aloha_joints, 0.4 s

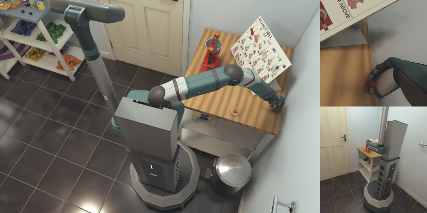R joints 60 72 69 1 -19, 416 -609 778, -14 -15 -98, 71 -70 0, 15, tips 15 30 124, 24 59 125, 7 60 126. Torso joints 679. Base. Camera -506 -250 2125, 47 21 -86, 32 -95 -6
[1.046, 1.250, 1.201, 0.014, -0.340, 0.15, 0.015, 0.030, 0.124, 0.024, 0.059, 0.125, 0.007, 0.060, 0.126, 0.679, 0.000, 0.000, 0.000]

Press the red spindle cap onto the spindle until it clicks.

[1.035, 1.142, 1.287, 0.038, -0.339, 0.00, 0.016, 0.042, 0.121, 0.023, 0.055, 0.124, 0.007, 0.054, 0.123, 0.679, 0.000, 0.000, 0.000]
